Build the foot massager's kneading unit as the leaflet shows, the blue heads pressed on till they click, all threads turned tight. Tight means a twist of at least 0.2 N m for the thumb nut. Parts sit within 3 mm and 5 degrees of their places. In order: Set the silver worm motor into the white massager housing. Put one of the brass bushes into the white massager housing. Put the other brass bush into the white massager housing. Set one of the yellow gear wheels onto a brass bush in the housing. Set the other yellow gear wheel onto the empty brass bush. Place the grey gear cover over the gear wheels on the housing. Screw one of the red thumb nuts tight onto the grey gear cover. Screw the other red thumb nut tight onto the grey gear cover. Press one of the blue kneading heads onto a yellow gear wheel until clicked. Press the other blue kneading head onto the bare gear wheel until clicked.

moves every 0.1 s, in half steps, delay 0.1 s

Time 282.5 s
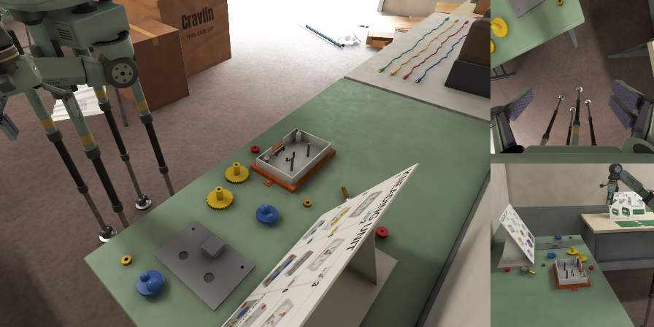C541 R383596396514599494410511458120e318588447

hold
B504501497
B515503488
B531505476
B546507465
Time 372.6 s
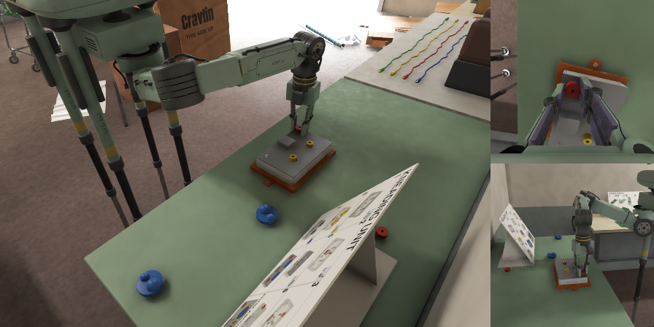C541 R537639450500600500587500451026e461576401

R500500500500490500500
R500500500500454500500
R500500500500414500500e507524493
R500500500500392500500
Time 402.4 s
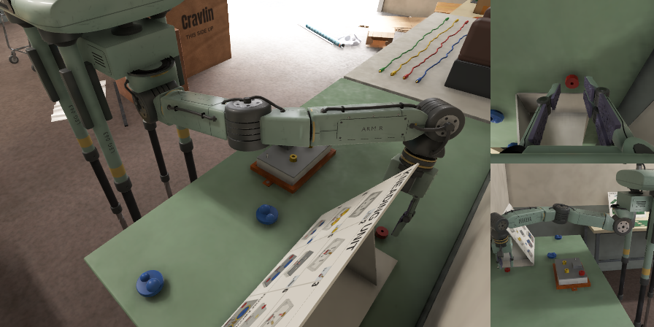C541 R576643362480596478574500433041e498591384

R498520498
R500510498
hold
R500500500
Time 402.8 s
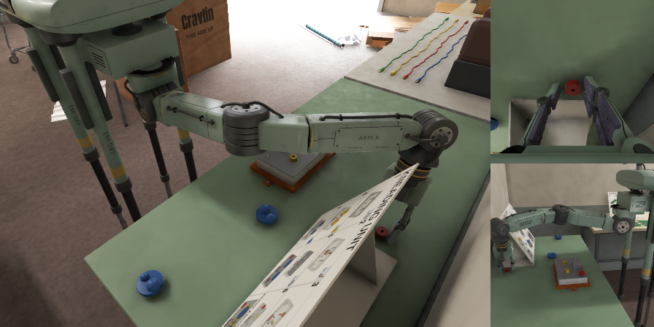C541 R575649361480596478574500433041e497593382

hold
R500498500500500500476
hold
R500500500
hold
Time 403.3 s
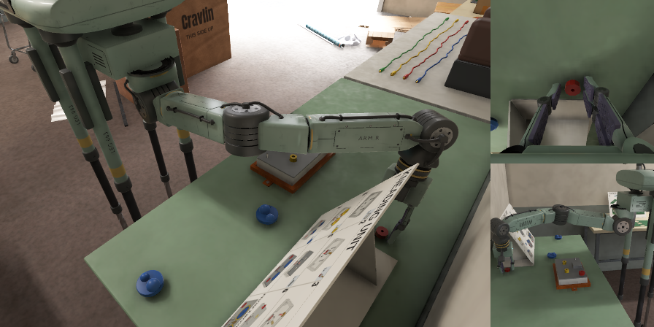C541 R575649361480596478574500433037e497593382

hold
hold
hold
hold
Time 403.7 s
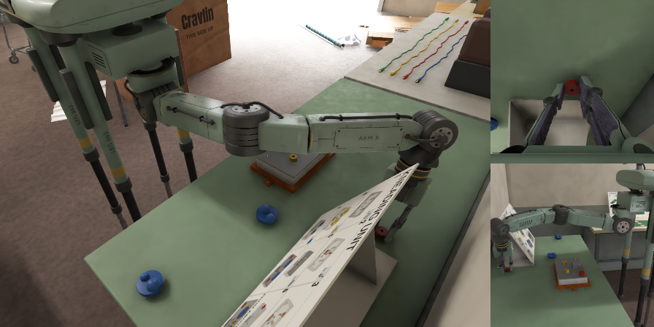C541 R575649361480596478574500433026e497593382

R500498500
R498482502500498500500
R497466507500492500500
R492452522498474502500
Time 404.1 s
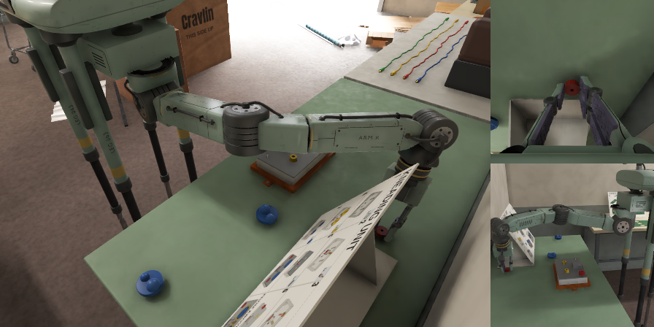C541 R574648361480596478574500433025e496592382

R482452538495456505500e466456482
R478462550492440503500e455452475
R473476557492432503500
R474484559494430503500
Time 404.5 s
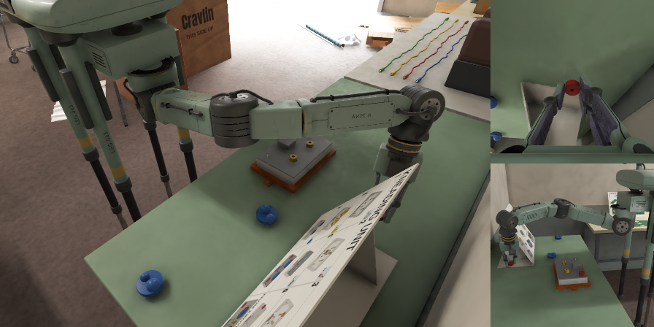C541 R572639368486594470590499457025e490584379

R474484561494428503500
R471484558494428503500e449474476
R469486556494428501500e443474475
R467488553496428501500e442500468
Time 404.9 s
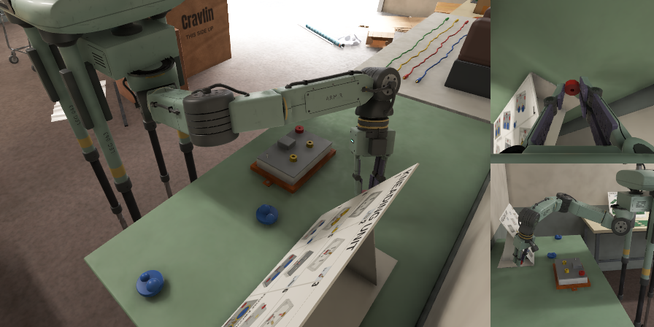C541 R566636380503592462600500507025e479578373

R466488549498430500500e443524461
R464490547500428500500
R462490547502426500500
R459490546502428500500
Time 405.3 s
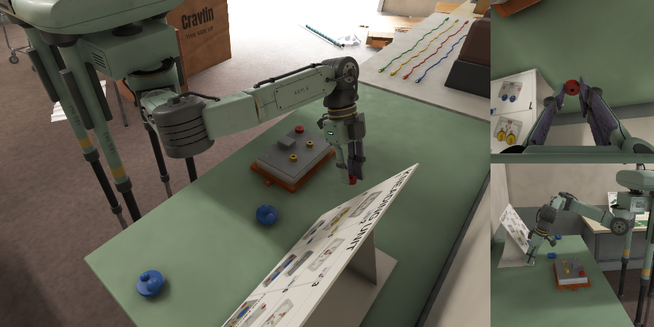C541 R559633391523591466583500556025e467580366

R459490544502430502500e436520473
R455492542500428502500e437522476
R454490540500426502500e441530478
R454492538503428504500e446538479
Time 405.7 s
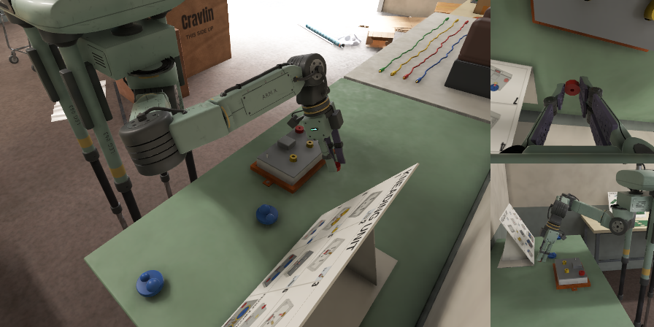C541 R551631399535591480550500587025e453584361

R452494539503426504500e452542482
R448494538501426504500e457544485
R445494534501426504500e463546488
R444496530501428506500e470548489
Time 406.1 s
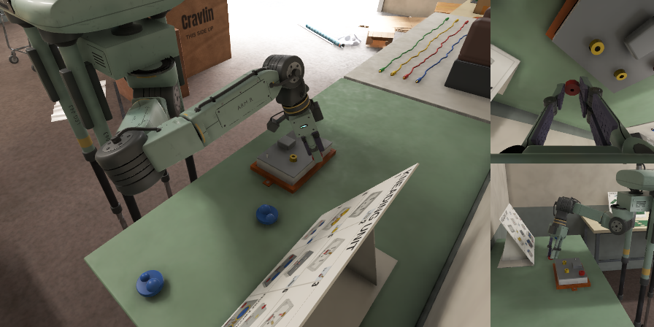C541 R541630407539592500500500600025e443592357

R442496528499428506500e478544492
R438496527499428504500e483540495
R437498523499428504500e483530497
R434500520497428507500e486518498
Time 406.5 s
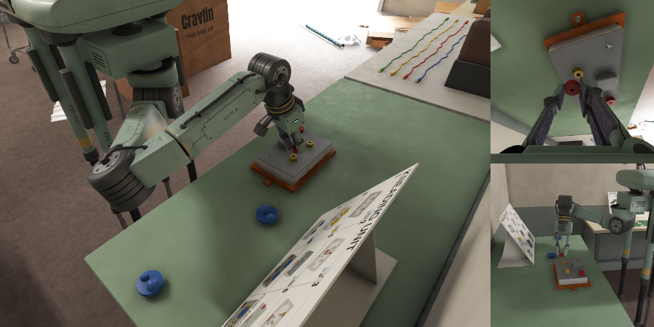C541 R527628415531593520445501583025e437601355

R434502518495428507500e494516499
R440510517495436505500e498522498
R451516513495446505500e504522499
R467522508495464505500e504516499
